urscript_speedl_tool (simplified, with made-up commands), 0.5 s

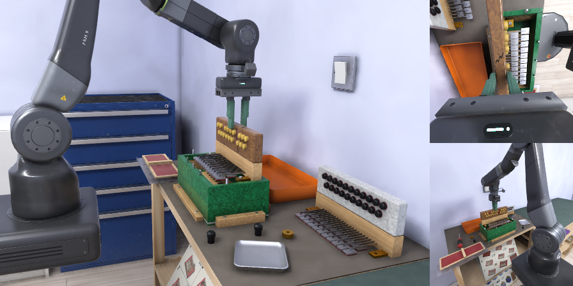R 62 178 980, -1 100 0, -94 -1 -33, 25. Base. Camera 387, 0 23 97, 100 -1 0

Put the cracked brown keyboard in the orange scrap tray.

speedl(in_tool([-0.073, -0.155, -0.050, 0.00, 0.00, 0.00]), a=5)
rq_move(255)
set_base([0.000, 0.000, 0.000])
